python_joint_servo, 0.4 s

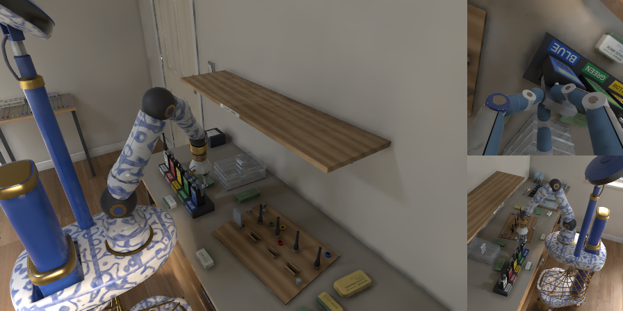R joints 15 26 42 123 -22 37 -49, 411 158 146, 2 8 -100, -2 100 8, 13, tips 0 -11 145, 15 8 146, -14 6 147. Torso joints 529. Base. Camera 15 -806 915, 43 74 -51, 86 -52 -2
arm.servo_j([0.254, 0.448, 0.739, 2.144, -0.388, 0.643, -0.855])
arm.gripper.move(0.013)
arm.move_thumb(0.000, -0.011, 0.145)
arm.move_index(0.015, 0.008, 0.146)
arm.move_middle(-0.014, 0.006, 0.147)
torso.move(0.529)
base.move(0.000, 0.000, 0.000)

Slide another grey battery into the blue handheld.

arm.servo_j([0.270, 0.430, 0.757, 2.140, -0.368, 0.664, -0.871])
arm.gripper.move(0.027)
arm.move_thumb(0.000, -0.020, 0.147)
arm.move_index(0.021, 0.012, 0.146)
arm.move_middle(-0.019, 0.012, 0.147)
